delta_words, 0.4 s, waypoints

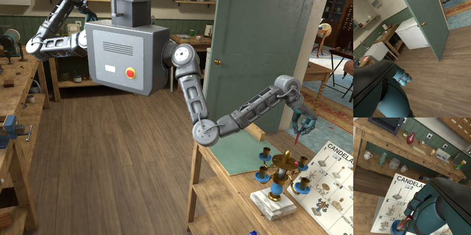R 540 514 938, 0 100 1, 100 0 -9, 7, tips 15 35 124, 24 58 126, 7 57 125, -10 42 56. L -498 290 1666, 0 100 0, -43 0 -90, 96, tips 15 12 123, 21 -106 124, 4 -106 125, -13 -107 122. Base. Camera 861, 3 46 89, 100 -6 0

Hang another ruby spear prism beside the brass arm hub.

R left 20 up 20 near 100 tipaway 0 close 7t501509498i498494498m500496498r500499501 L down 1 tipaway 0 B500500500
